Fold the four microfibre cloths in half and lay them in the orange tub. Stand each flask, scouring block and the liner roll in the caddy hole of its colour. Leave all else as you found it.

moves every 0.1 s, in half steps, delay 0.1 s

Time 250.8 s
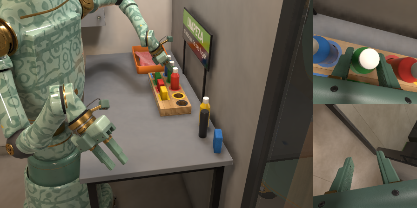C532 R479644396560576477571435473041e402654432 L525673597557582511518501402040e459590642

hold
hold
hold
hold
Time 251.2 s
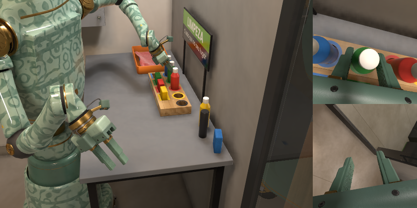C532 R479644396560576477571435473041e402654432 L525673597556582511518500402040e459590642

hold
L500500500500500500514
hold
hold
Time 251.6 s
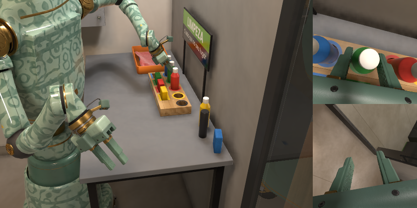C532 R479644396560576477571435473041e402654432 L525673597556582511518500402054e459590642

hold
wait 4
L493488499
L483476497
L473460495499502498500
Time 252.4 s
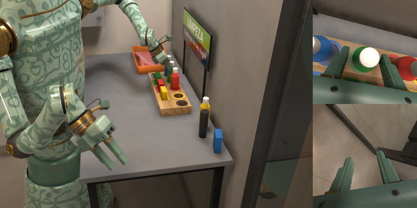C532 R479644396560576477571435473041e402654432 L524671597556582511518500402054e458590642

L464448495
L456436493
L454430489498500501497
L465446475498504501500
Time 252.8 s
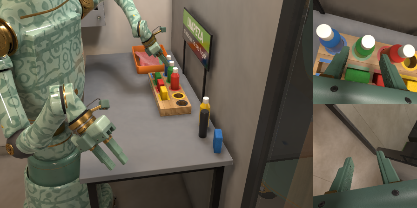C532 R479644396560576477571435473041e402654432 L516659596557581510517500401054e453582645

L480470456500510500500
L497486428500514500500
L510492403500516500497
L514494397500516500500
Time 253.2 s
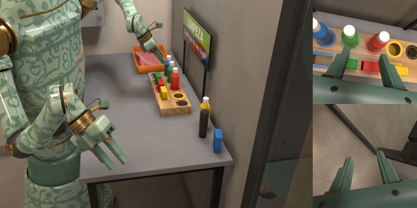C532 R479644396560576477571435473041e402654432 L512653583558582505509499400048e454582645

L514496402500514500500
L514498406500514500500
L513500409500514500500e562558440
L511500410500514500500e558550438
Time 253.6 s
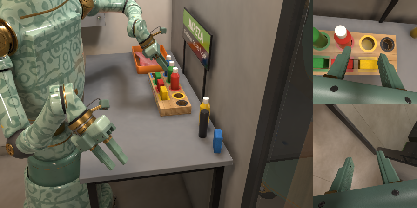C532 R479644396560576477571435473041e402654432 L516652562558582499498500400048e469599635

L512500411500514500500e552546434
L514502412500512500500e548542431
L517502413499512498500
L519502412499512498500
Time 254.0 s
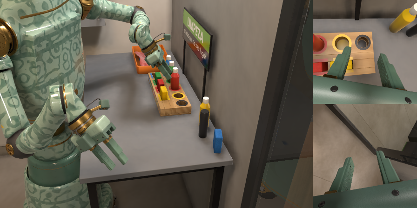C532 R479644396560576477571435473041e402654432 L519653542557582493488500401048e481609620

L522502413500512500500
L526504413500510500500
L529504414497508499500
L530506416497508499500
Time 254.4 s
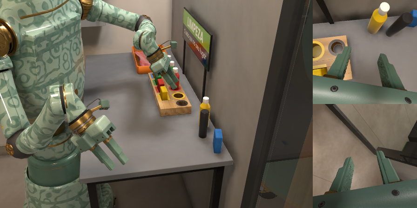C532 R479644396560576477571435473041e402654432 L524654523556582489480501402048e489615603

L532508417500508500500
L533512423500506500500
L536516433497506499500
L540520451
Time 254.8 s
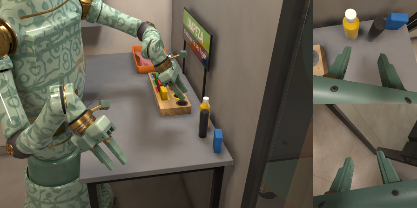C532 R479644396560576477571435473041e402654432 L532656505555582486475500403048e493618586

L544526467
L539524479
L530518488
L516510496
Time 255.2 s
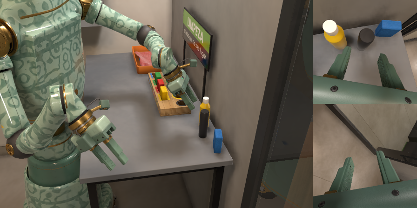C532 R479644396560576477571435473041e402654432 L540662497555582485474500403048e494619576

L505502502
hold
hold
L503504501
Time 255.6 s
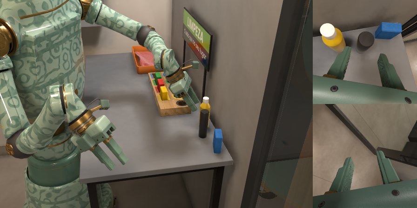C532 R479644396560576477571435473041e402654432 L542662497556582485474500403048e494619575

L506510499
L513516498
L516520496
L518526496
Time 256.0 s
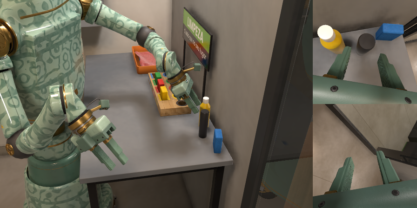C532 R479644396560576477571435473041e402654432 L544665497556582485474500403048e494620575

L521528496502498499500
L521528496
L520528495500500500500
L519526497
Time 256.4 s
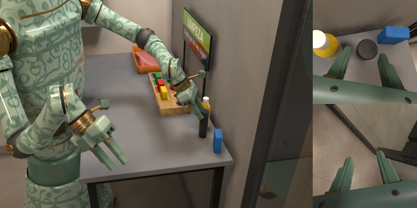C532 R479644396560576477571435473041e402654432 L549672496556582486475500403048e493621571

L517522498
L513516498500500500500
L508510498
L504504498
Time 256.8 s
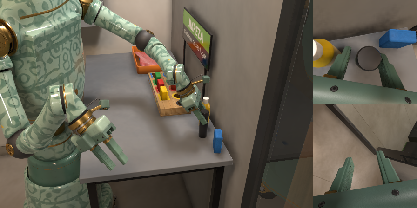C532 R479644396560576477571435473041e402654432 L552677495555582486475500403048e492622568

hold
hold
L498498501500500500496
hold
L500498500500500500496
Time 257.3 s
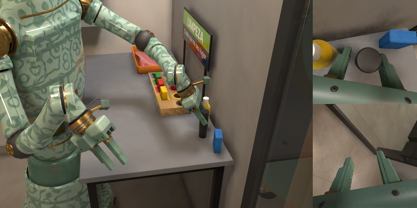C532 R479644396560576477571435473041e402654432 L552677495556582486475500403044e492622568

hold
L498498501500500500496
L498500501
L500500500500500500496
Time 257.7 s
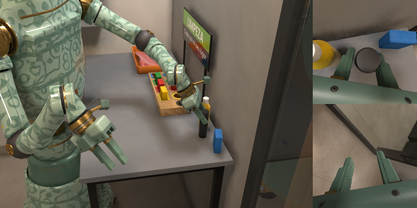C532 R479644396560576477571435473041e402654432 L552677495556582486475500403036e492622568

hold
L500498500500500500496
hold
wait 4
L498488501
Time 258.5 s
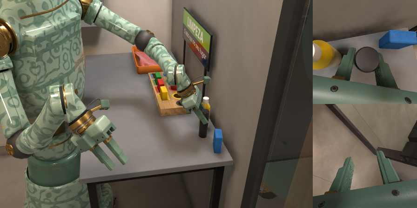C532 R479644396560576477571435473041e402654432 L553677495555582486475500403033e492622568

L498476501
L497464499
L494454501499498498500
L480444505499496498500
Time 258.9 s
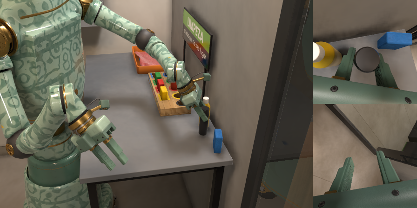C532 R479644396560576477571435473041e402654432 L552672495555582486475500403033e493620568

L468442512500494500500
L463452520500492500500
L469468531500488500500
L473482545501486502500
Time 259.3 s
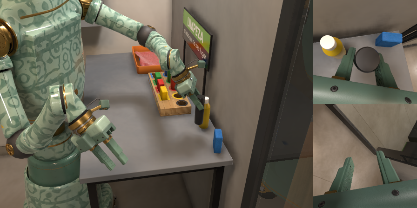C532 R479644396560576477571435473041e402654432 L546661497557581488479500402033e494618573

L474490555501486502500
L474494564500484500500
L475496571500482500500
L477498574501482502500
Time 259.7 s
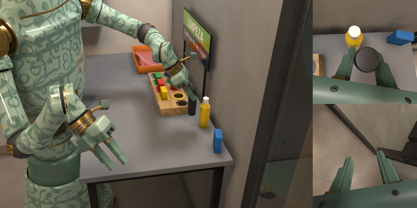C532 R479644396560576477571435473041e402654432 L541658509558581494490500401033e494618582

L480500572501484502500
L483504573501484502500
L486506576500482500500
L489506572500482500500
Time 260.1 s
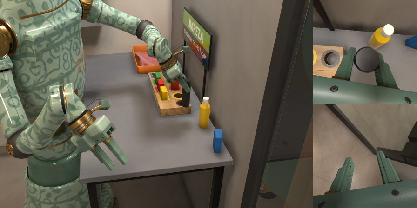C532 R479644396560576477571435473041e402654432 L536657525558582501502500400033e491618595

L491508567501482502500
L493514553503484501500
L494520537502490499500
L495522522500494500500
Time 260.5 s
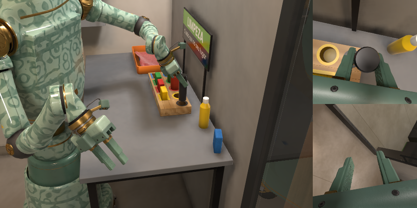C532 R479644396560576477571435473041e402654432 L534660539557582509515500401033e487617604

L497522513
L498512505500498500500
hold
hold
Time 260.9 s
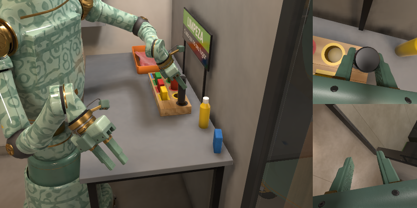C532 R479644396560576477571435473041e402654432 L534664542557582510518500402033e485618607

L500500500
L502502504
L503506505
L503508505
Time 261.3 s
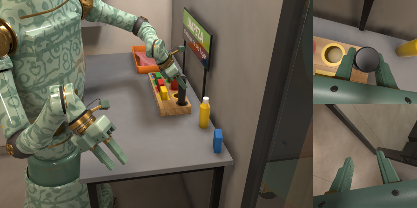C532 R479644396560576477571435473041e402654432 L534664543557582510518500402033e485618607

L502508504
L501508502500502500500
L500510500
L498510501
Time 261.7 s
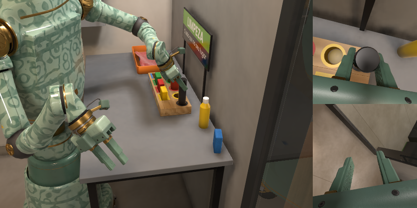C532 R479644396560576477571435473041e402654432 L535667543557582510518500402033e485619607

L498510501
L500510500
L500510500
L498510501
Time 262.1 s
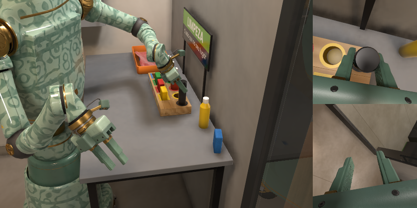C532 R479644396560576477571435473041e402654432 L535669543557582510518500402033e484619607

L497510499
L499510498
L500510500
L498510501
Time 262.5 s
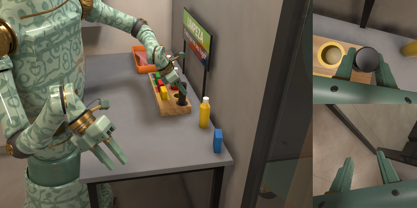C532 R479644396560576477571435473041e402654432 L535672543557582510518500402033e484620607

L498510501
L500508500
L500508500
L498510501
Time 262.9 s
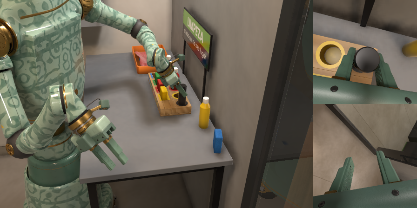C532 R479644396560576477571435473041e402654432 L535674543557582510517500402033e484621607

L498510501
L500498500
hold
L501498502
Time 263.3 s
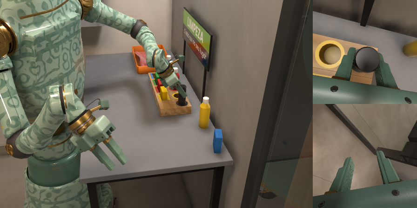C532 R479644396560576477571435473041e402654432 L535675543557582510517500402033e483622606

hold
hold
hold
L500500500500500500515
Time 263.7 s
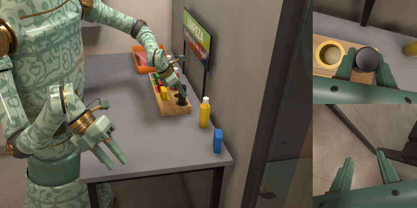C532 R479644396560576477571435473041e402654432 L535675543557582510517500402033e483622607

hold
hold
hold
hold
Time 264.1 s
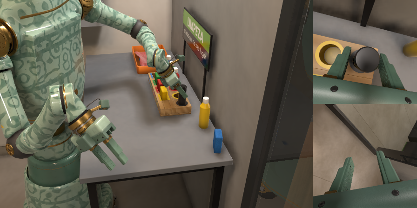C532 R479644396560576477571435473041e402654432 L535675543557582510517500402048e483622607

hold
hold
hold
hold
L493490499
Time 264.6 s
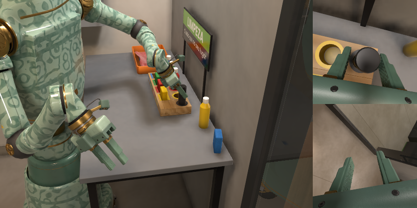C532 R479644396560576477571435473041e402654432 L535675543557582510517500402048e483622607

L486480498
L479468497
L473460495500498500500
L463448494
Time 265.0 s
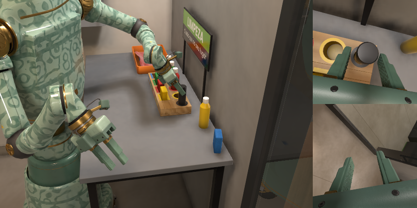C532 R479644396560576477571435473041e402654432 L531670543557582510518500402048e484621607

L460442491503500501503
L473452487503504501500
L493468477500510500504
L514480455500516500500
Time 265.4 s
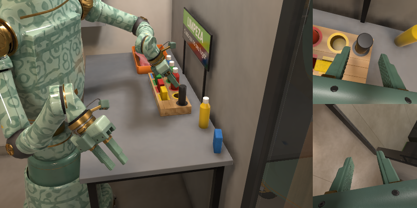C532 R479644396560576477571435473041e402654432 L525659540557582509516500401055e485618607

L527488433500520500503
L535492427500520500500
L540496431500520500500
L543504443500520500500
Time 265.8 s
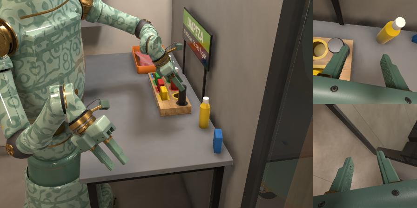C532 R479644396560576477571435473041e402654432 L531656526557582501501501400058e489619598

L546510453499520498500
L547514463499516498500
L546516471498514501500
L537514480498510501500
